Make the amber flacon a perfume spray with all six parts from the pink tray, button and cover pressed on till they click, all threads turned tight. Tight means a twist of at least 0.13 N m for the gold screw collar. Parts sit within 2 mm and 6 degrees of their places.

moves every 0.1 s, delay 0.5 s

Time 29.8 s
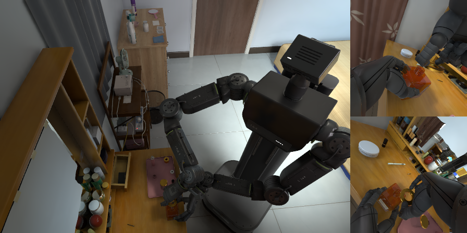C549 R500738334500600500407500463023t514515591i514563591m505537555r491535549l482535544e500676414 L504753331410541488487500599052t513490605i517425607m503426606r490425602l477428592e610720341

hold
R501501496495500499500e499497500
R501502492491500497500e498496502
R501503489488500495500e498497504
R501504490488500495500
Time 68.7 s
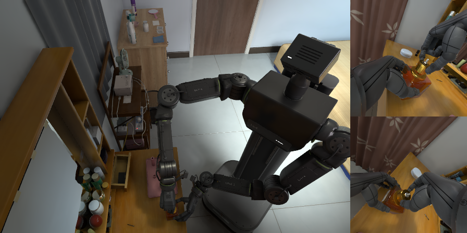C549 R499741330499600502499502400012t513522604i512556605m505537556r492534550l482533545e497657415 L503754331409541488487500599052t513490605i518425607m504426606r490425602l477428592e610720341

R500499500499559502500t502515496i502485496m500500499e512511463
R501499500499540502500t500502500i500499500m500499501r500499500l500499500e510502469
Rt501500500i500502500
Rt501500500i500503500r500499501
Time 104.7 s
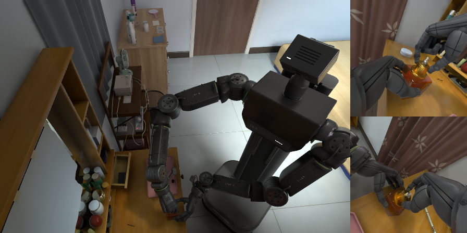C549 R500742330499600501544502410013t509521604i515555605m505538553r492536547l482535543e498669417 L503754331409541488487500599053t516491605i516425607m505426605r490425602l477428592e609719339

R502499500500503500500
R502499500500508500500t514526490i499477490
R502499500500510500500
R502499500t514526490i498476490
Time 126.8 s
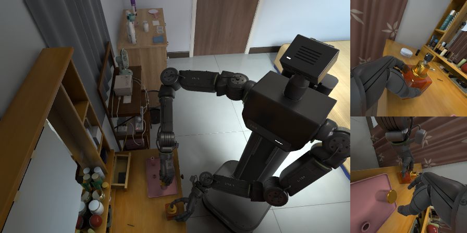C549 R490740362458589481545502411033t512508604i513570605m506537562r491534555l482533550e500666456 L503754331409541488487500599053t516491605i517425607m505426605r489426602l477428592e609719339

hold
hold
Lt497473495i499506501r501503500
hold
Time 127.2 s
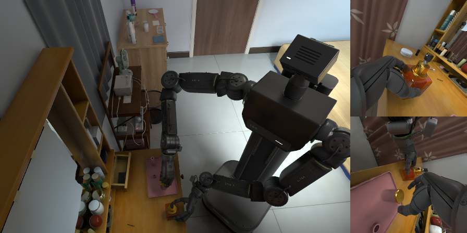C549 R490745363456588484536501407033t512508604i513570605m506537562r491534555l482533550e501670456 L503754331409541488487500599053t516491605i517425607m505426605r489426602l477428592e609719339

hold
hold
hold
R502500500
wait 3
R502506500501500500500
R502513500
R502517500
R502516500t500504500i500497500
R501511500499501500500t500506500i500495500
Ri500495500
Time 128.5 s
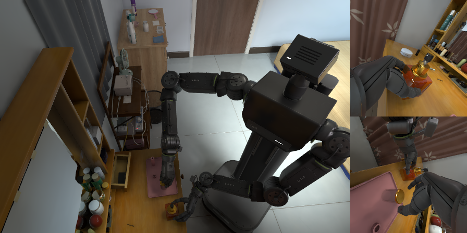C549 R490745363456588484536501407033t512508604i513570605m506537562r491534555l482533550e501670456 L503754331409541488487500599053t516491605i516424607m505426605r490426602l477428592e609719339

Rt500505500i500495500
R501499500500499501500t500504500i500495500
Rt500504500i500495500
R501497500t500504500i500495500
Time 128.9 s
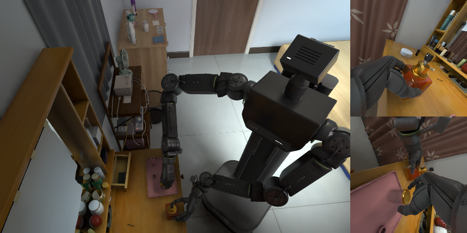C549 R490750363456589485536502407031t513510604i513569605m506537562r491534555l482533550e501673455 L503754331409541488487500599053t516491605i516424607m505426605r490426602l477428592e609719339

R502486499
R503473496500498500500t501510498i501490498m500500498r500500498l501500498
R506460486501492500500t501517496i502483495m500500497
R509452475501485500500t501518496r500500498e490470484
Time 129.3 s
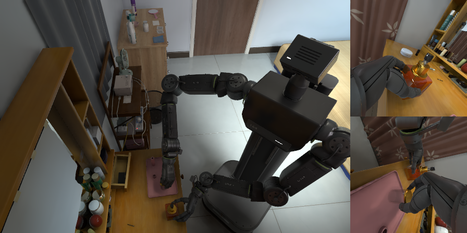C549 R490751363456588484536501407022t513515604i513563605m506537562r491534555l482533550e502674455 L503754331409541488487500599053t516491605i516424607m505426605r490426602l477428592e609719339

R513449465501480500500t501519495i502482495m500500497r500500498l501500498
R514449460500477499500r500500498
R515452458500476499500m500500497r500500498l500500498
R514455459500476499500r500500498l500500498 Li501507500m499511499
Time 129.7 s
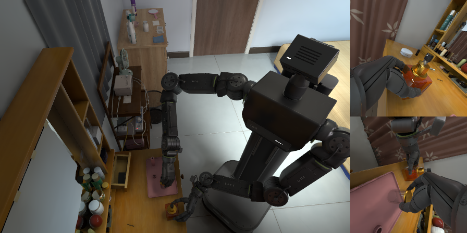C549 R490746362456588483538501407020t513516604i513561605m506537561r491534554l482533549e501672455 L503754331409541488487500599053t516491605i516424607m505426605r490426602l477428592e609719339

R514460460500475500500
R514467463500475499500t501518496m500500498r500500498l500500498
R513480467500475499500
R511493473499476499500m500500498r500501498l500501498
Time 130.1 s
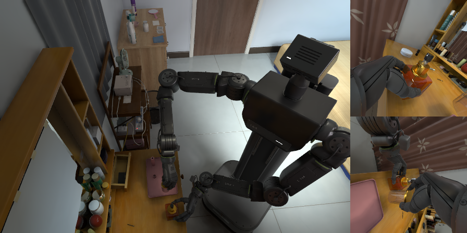C549 R494730350461588475557502418019t513517604i512560605m506537558r491534552l483533547e498662449 L503754331409541488487500599053t516491605i516424607m505426605r490426602l477428592e609719339

R508508481499479499500
R505517489499483500500
R503516495499489500500m500501499r500501499l500501499
hold
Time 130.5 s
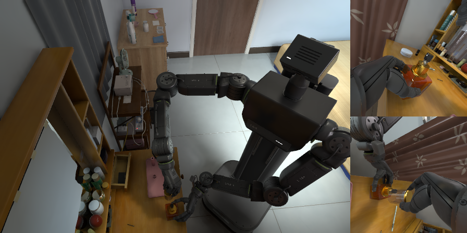C549 R498717337470589466578502437019t513517604i512560605m506537555r492534550l482533545e496658438 L503754331409541488487500599053t516491605i517425607m504426605r490426602l477428592e609719339

hold
hold
R501500500
hold
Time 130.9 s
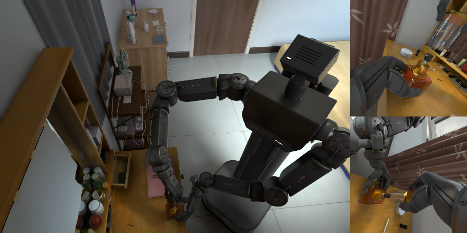C549 R501720331480589459590501457019t513517604i512560605m506537554r492535548l482534543e496663428 L503754331409541488487500599053t516491605i517425607m504426605r490426602l477428592e609719340

hold
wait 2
R501506502501500500500
R500513503
R500517503e501505498
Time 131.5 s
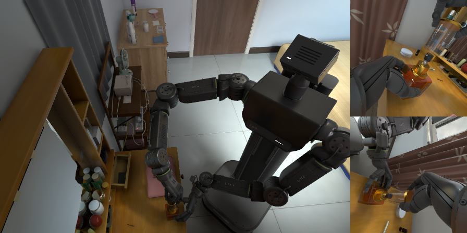C549 R501721330481589458592501460020t513517604i512560605m506538553r492535548l482535542e496665427 L503754331409541488487500599053t516491605i517425607m504426605r490426602l477428592e609719339

R501518502
R501518501
R501519501
R501518501
R502517501
R501512500500500501500
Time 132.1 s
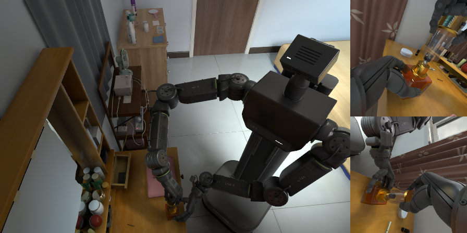C549 R500725331481589459592501460020t513517604i512560605m506538553r492535548l482535542e496666427 L503754331409541488487500599053t516491605i517425607m504426605r490426602l477428592e609719339

R501506500
Rt500519495r500501499
hold
hold
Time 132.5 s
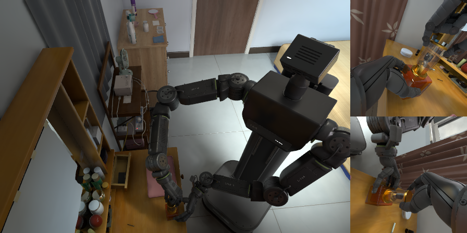C549 R500732332481589459592501460020t513517604i512560605m506538553r492535548l482535542e497670426 L503754331409541488487500599053t516491605i517425607m504426605r490426602l477428592e609719340

hold
hold
R501499500500501500500t501509498i502490498
Rt500499500i500499500
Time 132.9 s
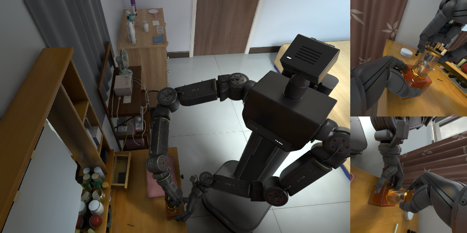C549 R500734331481589459592501460020t512517604i512560605m506538553r492536547l482535542e497671426 L503754331409541488487500599053t516491605i517425607m504426605r490426602l477428592e609719340

Ri500501500
R501500500500499500500t500499500i500501500
Rt500498500i500502500
R501499500t500497500i500502500
R501496500t500493500i500508500m500499503r500499503l500499502
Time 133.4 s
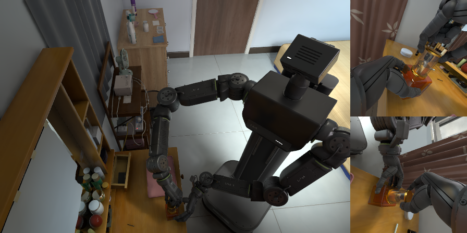C549 R500734332480589459591501459020t512517604i512561605m506538553r492536547l482535542e497671426 L503754331409541488487500599053t516491605i517425607m504426605r490426602l477428592e609719340

R501492499t501494500i501506500m500499506l500499504
R502487499m500498506r500498506
R501483500m500500505r500500503l501499505
R495485503m500500504r500500503
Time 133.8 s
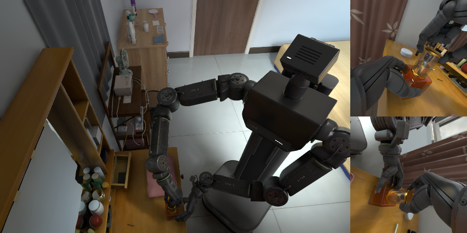C549 R500734332481589459592501460024t512515604i512564605m506538553r492536547l482535542e497671426 L503754331409541488487500599053t516491605i517425607m504426605r490426602l477428592e609719340

R488489506r500500502l501499503
R482495508e499496503
R481499509r500500502l500500501e500500504
R486504506r500500501e500501500
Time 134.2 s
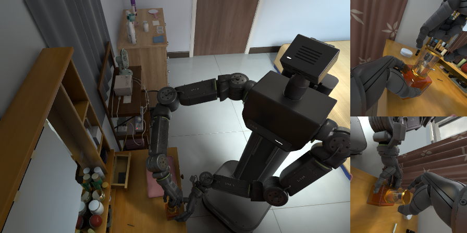C549 R500732331481589459592501460032t512509604i513570605m506536559r492534551l481534546e497670426 L503754331409541488487500599053t516491605i517425607m504426605r490426602l477428592e609719340

R492508503
R496511500r500499501
R498512499 Li500507501m501512499r500503500
R498515499
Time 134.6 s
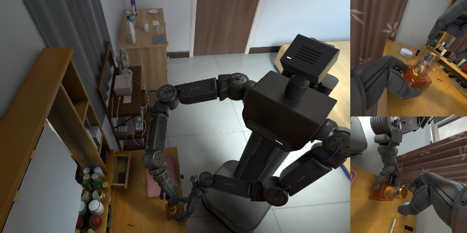C549 R496729333481589458592501460033t513508604i513570605m506536562r492534554l482532550e497668428 L503754331409541488487500599053t516491605i517425607m504426605r490426602l477428592e609719340

R498517499
R498517499i503497501
Ri503495501
Ri504494502
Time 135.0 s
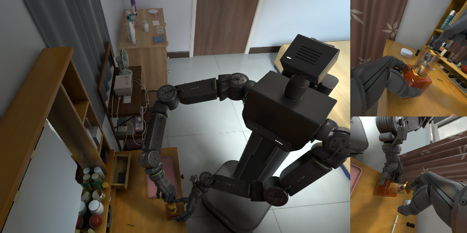C549 R493730334481589458592501460033t513508604i511571605m506536562r492534555l482533550e497669428 L503754331409541488487500599053t516491605i517425607m504426605r490426602l477428592e609719339

Ri504493502
Ri505492502
Ri505492502
Ri506491502
